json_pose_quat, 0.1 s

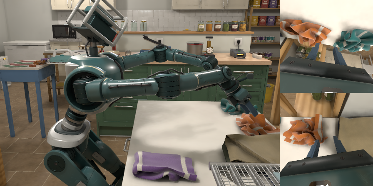R 718 -105 931, 64 0 -77, 19 -97 15, 46. L 703 124 927, 58 -2 -81, 5 100 1, 46. Base. Camera 300 -1148 1312, -5 96 -28, 100 5 0
{"right": {"position": [0.718, -0.105, 0.931], "rotation": [0.041, 0.933, 0.114, 0.340], "gripper": 0.046}, "left": {"position": [0.703, 0.124, 0.927], "rotation": [0.305, 0.023, 0.952, -0.005], "gripper": 0.046}, "base": [0.000, 0.000, 0.000]}

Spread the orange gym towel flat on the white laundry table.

{"right": {"position": [0.720, -0.106, 0.927], "rotation": [0.063, 0.921, 0.175, 0.342]}, "left": {"position": [0.706, 0.124, 0.920], "rotation": [0.308, 0.032, 0.951, -0.007], "gripper": 0.043}}
